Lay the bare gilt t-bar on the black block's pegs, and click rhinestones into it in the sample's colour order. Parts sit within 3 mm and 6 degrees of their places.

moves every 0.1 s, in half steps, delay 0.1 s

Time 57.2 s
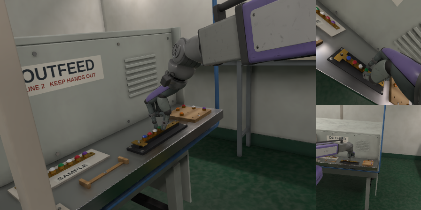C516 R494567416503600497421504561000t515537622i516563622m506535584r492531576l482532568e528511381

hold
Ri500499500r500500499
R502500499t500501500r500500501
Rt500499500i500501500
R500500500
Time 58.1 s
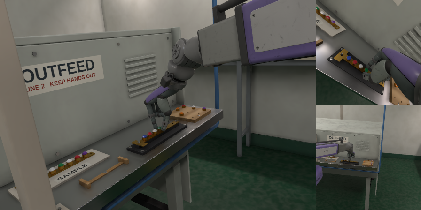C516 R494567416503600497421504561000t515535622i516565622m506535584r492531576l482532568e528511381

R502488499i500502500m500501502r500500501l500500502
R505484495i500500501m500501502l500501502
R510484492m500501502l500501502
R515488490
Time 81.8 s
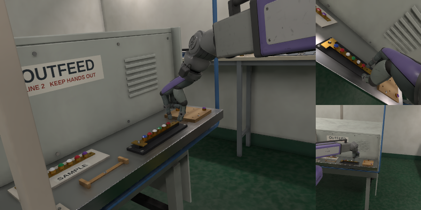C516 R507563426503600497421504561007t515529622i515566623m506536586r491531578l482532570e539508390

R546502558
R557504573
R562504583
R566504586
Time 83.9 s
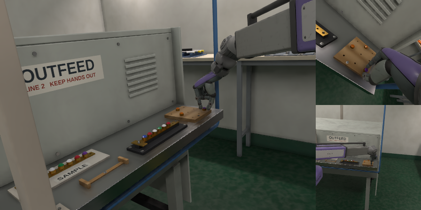C516 R535570463503600497421504561001t515534622i515565623m506536586r491531578l482532570e562514425

Rt500504500i500501500
Rt500502500i500501500
R501500498t500501499i500497500m500500499r500500499l501500500
Rm500499498r500500498l501500499
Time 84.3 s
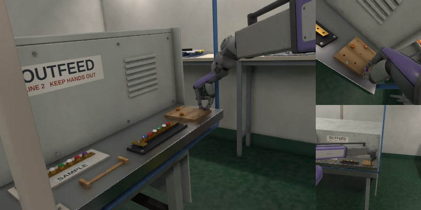C516 R535570463503600497421504561000t515537623i516565623m506536586r491531578l482532570e562514425

hold
R500500500m500499498r500500498l501500499
hold
R501500498r500499498
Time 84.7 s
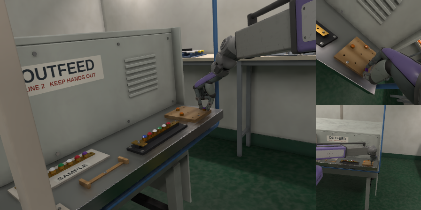C516 R535570463503600497421504561000t515537622i516564622m507535584r491531576l482532569e562514425

hold
hold
R501494498l501500500
R501486498
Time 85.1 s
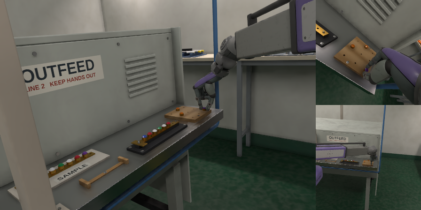C516 R535570463503600497421504561000t515536622i516563622m507535584r492530575l482532568e561514425

R499478498
R494472492t500502500
R478472475t500502500i500499500r500500499
R460478456i500499500
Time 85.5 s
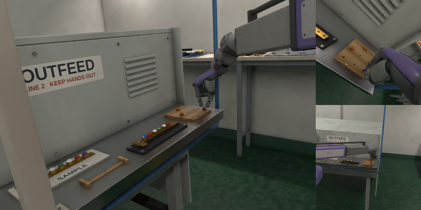C516 R534565462503600498421504561000t515538622i516561622m507535584r492530575l482532568e560510423

R457488453t500502500i501497499m500501503r500501503l500501503
R474496472t500504500i501495499
R494498492i500497500
Rt500505500i499505501
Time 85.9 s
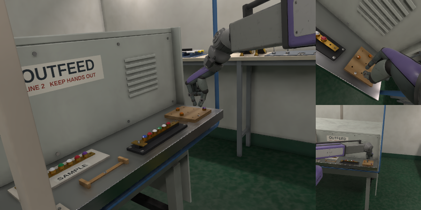C516 R528563455503600498421504562000t515539622i517558621m507536585r492531578l482532570e555509417

R501498498i499503501
R500498500t499497499i500501500
R505500504t499493499i500502500
R511500511t499490499i499506501
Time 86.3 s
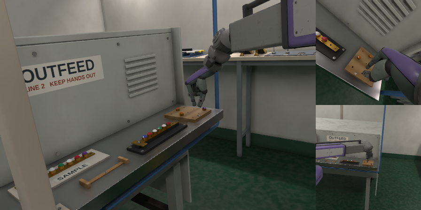C516 R528563455503600497421504561000t515538623i516560622m506536586r492531578l482533570e555509418

R519500522t500491500
R523500529
R525500530t500498500
R522500525
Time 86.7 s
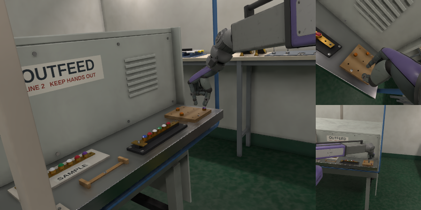C516 R532564460503600497421504561007t515529622i515566623m506536587r492531578l482533570e559509423

R516500517
R510500509
R505498504
hold
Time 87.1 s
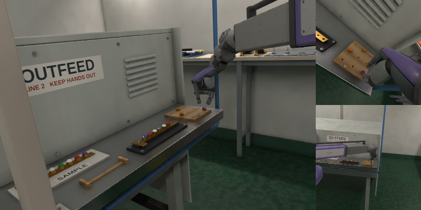C516 R534564463503600497421504561007t515529622i515566623m506536587r492531578l482533570e561510426

hold
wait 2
R500504500
R500512500
R500518500
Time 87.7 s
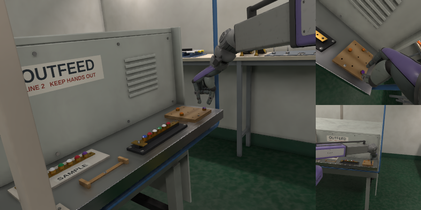C516 R535565464503600497421504561007t515529622i515566623m506536587r492531578l482533570e561511426

R501520498
R502516499
R502510499t500503500i500498500
R502504499t500506500i501495499
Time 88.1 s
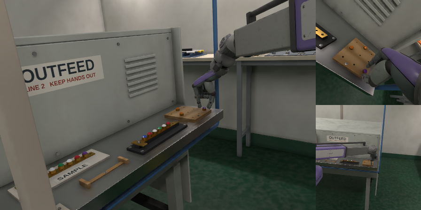C516 R535569463503600497421504561007t515529622i515566623m506536587r492531578l482533570e561514426

R503502497t500506500i501495499
R503500497t500505500i500498500
Rt500504500i499507501
Rt500504500
